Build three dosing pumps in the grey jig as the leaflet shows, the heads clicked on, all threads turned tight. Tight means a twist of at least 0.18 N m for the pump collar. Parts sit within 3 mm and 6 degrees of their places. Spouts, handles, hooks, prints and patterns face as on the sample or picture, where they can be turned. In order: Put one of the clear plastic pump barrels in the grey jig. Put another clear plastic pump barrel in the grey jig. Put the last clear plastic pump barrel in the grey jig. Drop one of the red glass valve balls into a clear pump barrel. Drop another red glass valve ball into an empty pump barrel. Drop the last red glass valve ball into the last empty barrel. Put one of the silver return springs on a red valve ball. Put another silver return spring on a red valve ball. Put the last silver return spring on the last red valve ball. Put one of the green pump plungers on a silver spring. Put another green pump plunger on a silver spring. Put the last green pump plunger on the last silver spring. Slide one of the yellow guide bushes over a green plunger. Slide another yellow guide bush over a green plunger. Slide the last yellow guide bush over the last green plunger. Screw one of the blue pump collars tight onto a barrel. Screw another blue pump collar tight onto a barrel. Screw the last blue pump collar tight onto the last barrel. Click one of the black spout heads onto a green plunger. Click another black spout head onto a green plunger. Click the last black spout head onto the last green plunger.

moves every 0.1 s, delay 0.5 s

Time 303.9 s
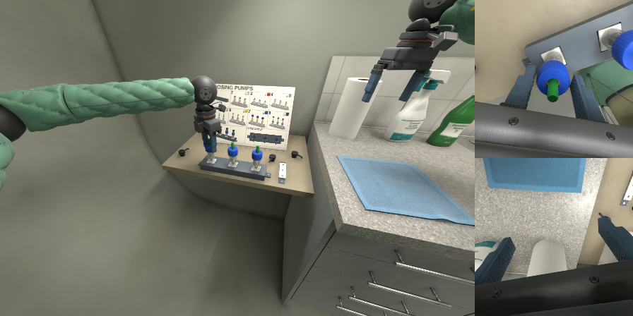C536 R609534372500600500400500492110e682526281 L471585385500600500571500429048e357532332

L499498499500447500500
L499498499500447500500e505494502
L499499499500446500500e505491501
L499498499500446499500
L500498499500445499500e505491501
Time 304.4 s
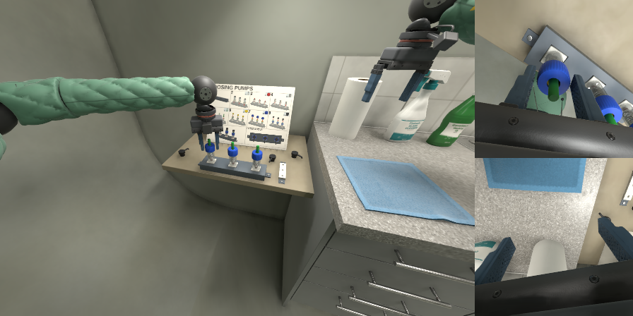C536 R609534372500600500400500492110e682526281 L472585385500600500597500524047e357527331

L499499499500446500500
L499498499500446500500e507489501
L499499498500445500500
L499498499500445500500e507489501
L499498499500447500500
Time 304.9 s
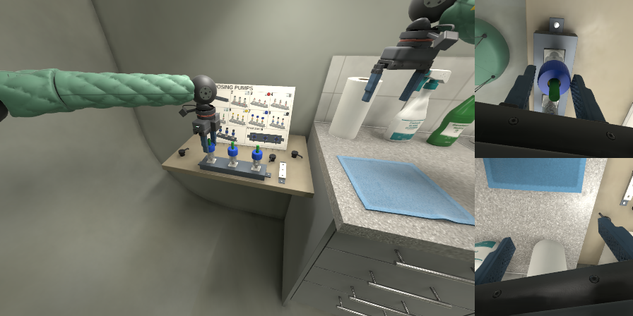C536 R609534372500600500400500492110e682526281 L471584385500600500531500595047e358521329

L499499499500447500500e507489501
L499499499500446500500
L500498499500445500500e507488500
L500498499501445500500
L499498499501446500500e508486499
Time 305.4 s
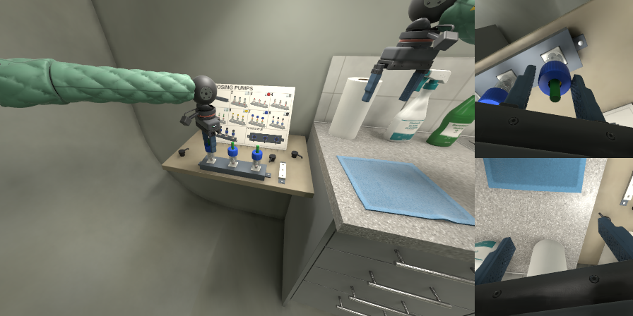C536 R609534372500600500400500492110e682526281 L472585385500600500434500575047e359514328

L499499499500447499500
L499499499500454499487e508489500
L499499499500491500500
L499498499500532500500e500512507
L499500499500551500500
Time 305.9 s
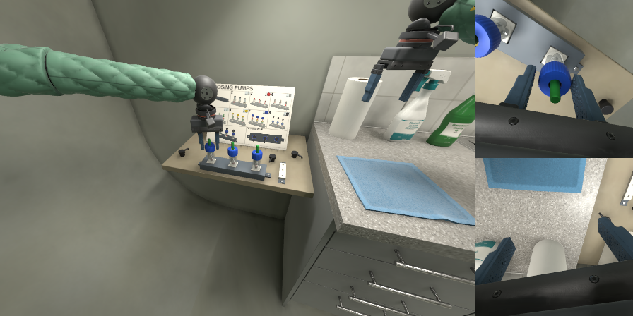C536 R609534372500600500400500492110e682526281 L472585385500600500401500483047e361507326

L499500499500555500500e497520508
L499500499500556500500
L499500499500556500500e499518507
L500500499500556500500
L500500499501555500500e499517507
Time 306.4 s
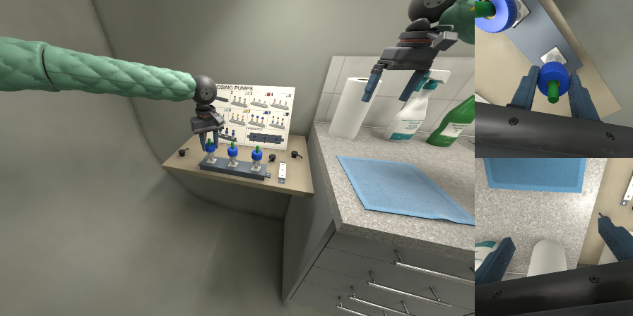C535 R609534372500600500400500492110e682526281 L471585385500600500405500468038e362503326

L500500499500554500500
L500500499500554500500e500516507
L500500499500555499500
L500500499500554499500e501516506
L499500499500554500500
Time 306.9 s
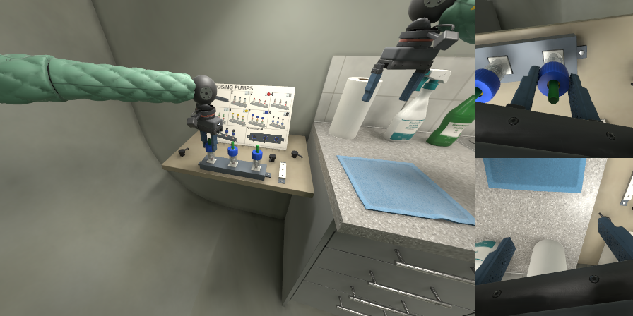C536 R609534372500600500400500492110e682526281 L471584385500600500425500566038e360512328

L500500499500554500500e501515506
L500500499500554499500
L500500499500555499500e501514505
L499500498500555499500
L500500498500554500500e501513505
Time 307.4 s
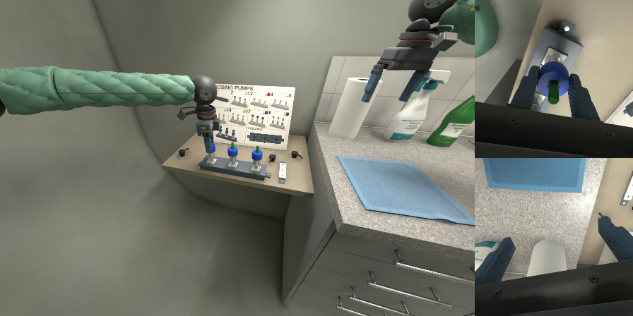C536 R609534372500600500400500492110e682526281 L472585385500600500518500598038e358519329

L500500499500554500500
L500500499500555500500e502512505
L500500499500554499500
L500500498500552499500e502511504
L499499498500533500504
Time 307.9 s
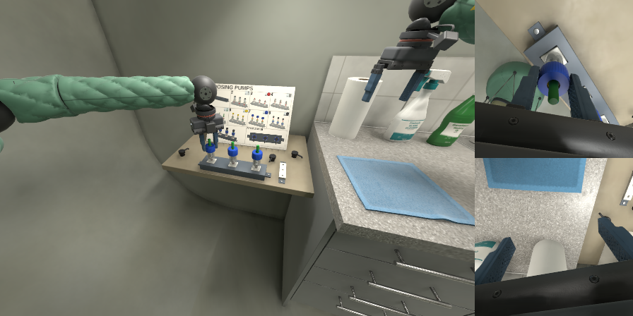C536 R609534372500600500400500492110e682526281 L471585385500600500593500536038e357525330

L500499498500512500500
L500499499
hold
hold
hold
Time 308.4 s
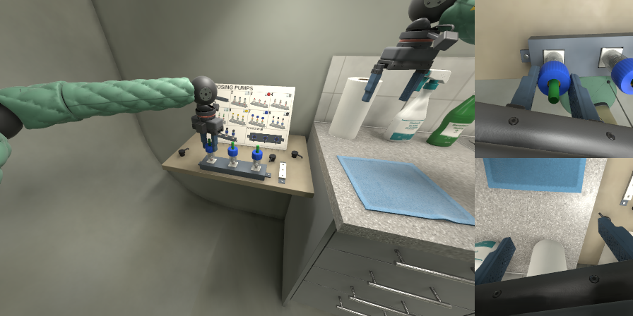C536 R609534372500600500400500492110e682526281 L472585385500600500583500444038e357530331

L500499499500501499511
hold
hold
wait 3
L499494499
L499487499
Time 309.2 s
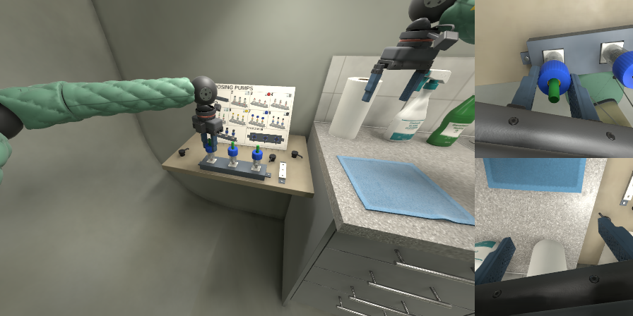C536 R609534372500600500400500492110e682526281 L472585385500600500581500442039e357531332

L499476499
L499465499
L496463500500500500497e504485499
L491471502500499500500e502488498
L483483507e498496497
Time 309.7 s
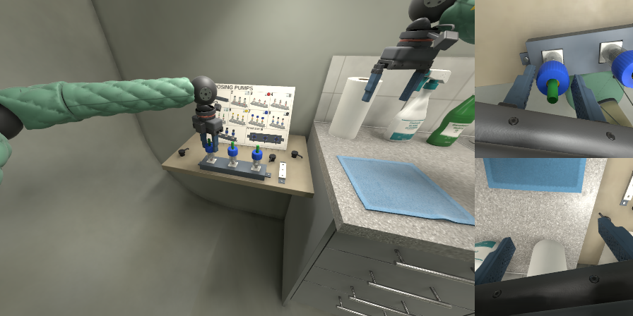C536 R609534372500600500400500492110e682526281 L472584385500600500581500441048e357531331

L476498512500498500500e492505495
L469511516500497500500e488512494
L463521519500496500500e485518493
L461527519500496500500e485521493
L462530519501496500500e486521493
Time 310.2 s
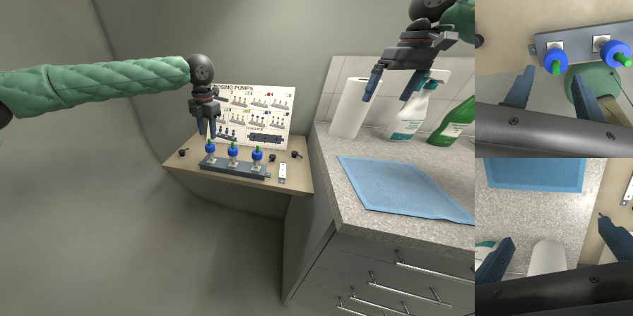C536 R609534372500600500400500492110e682526281 L470569385500600500581500441045e356524330

L463531519501496500500e487520493
L464529518500496500500e490516494
L468528516500496500500
L476523513
L483519508501499501500
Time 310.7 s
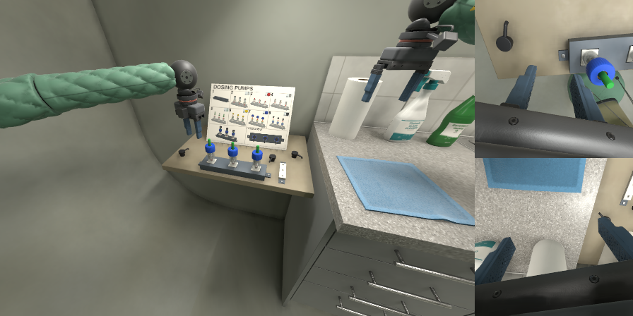C536 R609534372500600500400500492110e682526281 L453577395500600500584499446045e348530324

L490513503501499501500
L496507501
hold
hold
hold
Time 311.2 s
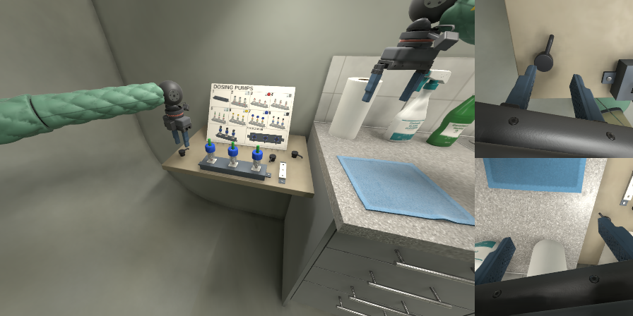C536 R609534372500600500400500492110e683526280 L436593404501600500587499451045e342538320

L499499498500502499500
L499501498500504499500
L499503499500506500500
L500506499500507500500
L500510499500505500500
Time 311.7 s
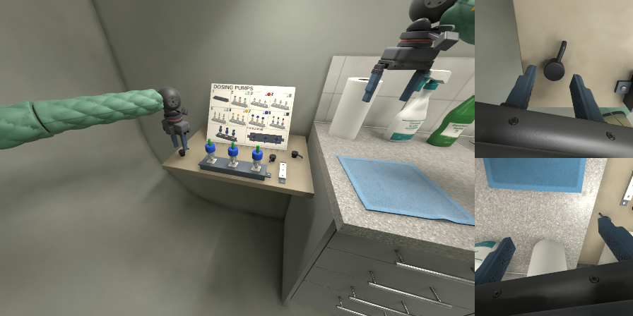C536 R609534372500600500400500492110e683526280 L434597406500600500588501452045e341540319

L499512499
L499509499500501500500
L499506499500500500473
hold
L500500499e504499504
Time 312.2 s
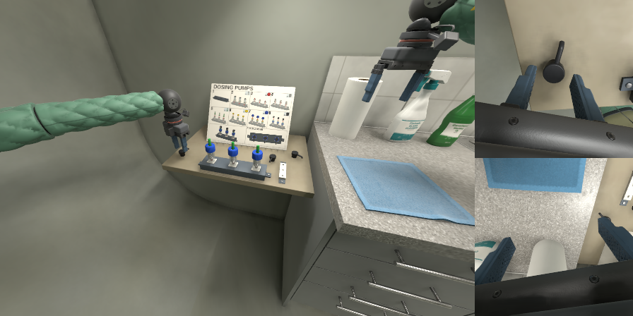C536 R609534372500600500400500492110e683526281 L434599406500600500583500444045e341541319

hold
hold
L499500499
hold
hold
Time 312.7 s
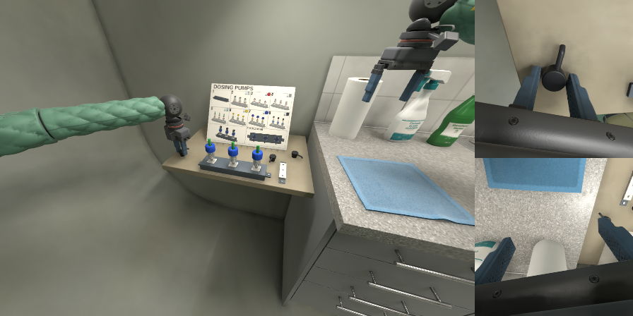C536 R609534372500600500400500492110e683526280 L434604406500600500583500444029e341544319

hold
L499492499500498500500
L501483498500494500500
L508475494500480500500
L515473490500465500500e508487506
L518475489500456500500e510484507
L518479489500454500500e510486507
L517482489500452500500e509490507
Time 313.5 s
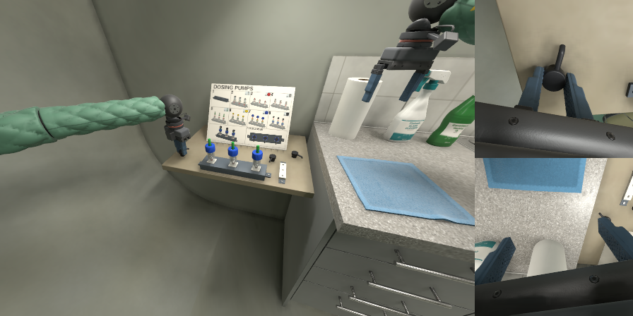C536 R609534372500600500400500492110e683526281 L434603406500600500583500445027e341543319

L515483490500453499500e509491507
L515484490500453499500e510489507
L515484490500453500500e511487507
L514484491500453500500e512486507
L514485491499452500500e511486506
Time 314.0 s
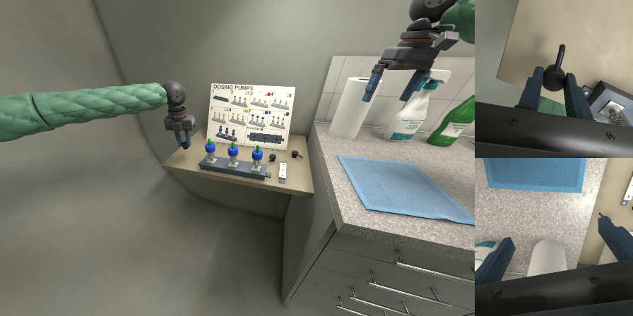C536 R609534372500600500400500492110e683526281 L442590401500600500600500505027e343535321

L514484491500452500500e511487506
L514484491500452500500e511488506
L514484491500453500500e511486505
L515485490500453500500e512484505
L516483490500453500500e513483505
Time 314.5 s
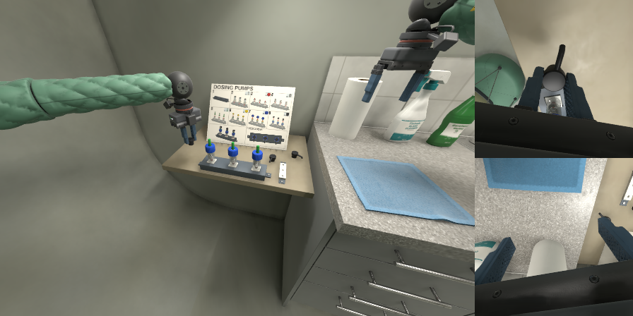C536 R609534372500600500400500492110e683526281 L450582397500600500559500581027e347527322

L516483490500454499500e514482504
L517483489500454499500e515481504
L518483488500455500500e516481505
L518488489500462500500e516484506
L517494489500470499500e515489506
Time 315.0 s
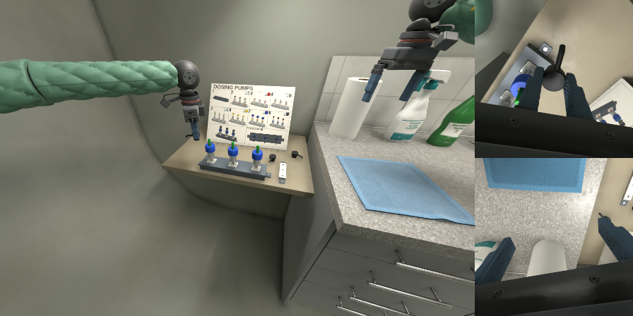C536 R609534372500600500400500492110e683526281 L459574392500600500473500596027e352518323

L511501493500480499500
L504505496500487500500
L500504498
L499501499500498500500
hold
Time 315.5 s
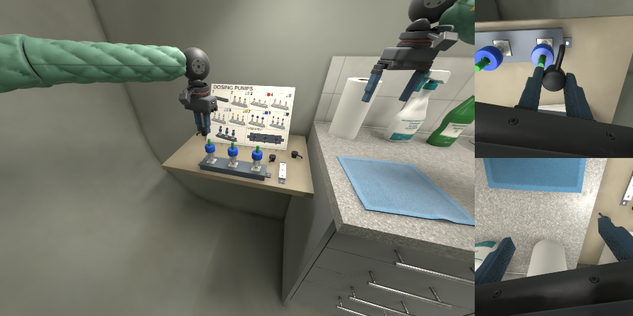C536 R609534372500600500400500492110e682526281 L468567387500600500411500546027e358507324

hold
L499498498500499500500
L499497499500497500500
L499497499500494500500
L499498499500492500500
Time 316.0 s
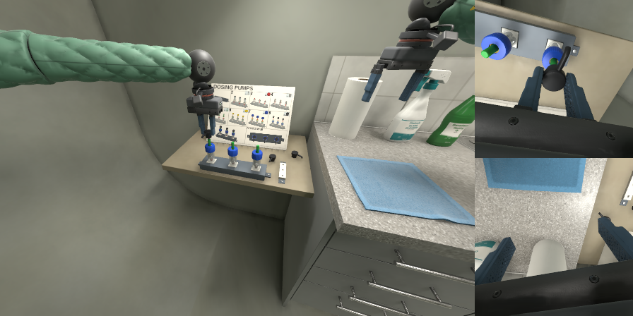C536 R609534372500600500400500492110e682526281 L471568385500600500403500525028e360505324

L499499498500493500500
L500500498500494499500
L500500499500495499500
hold
L499499499500499500500
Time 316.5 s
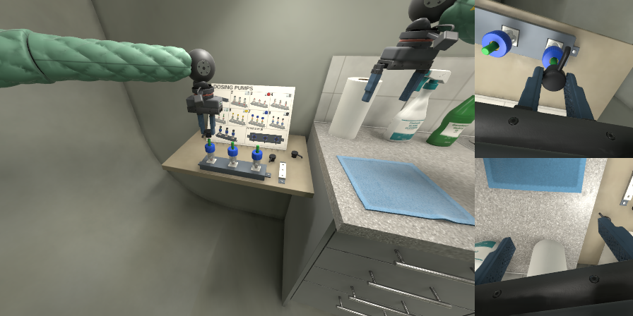C536 R609534372500600500400500492110e682526281 L471568385500600500402500521028e360504324

hold
hold
L499500499
L499502499
L499504499
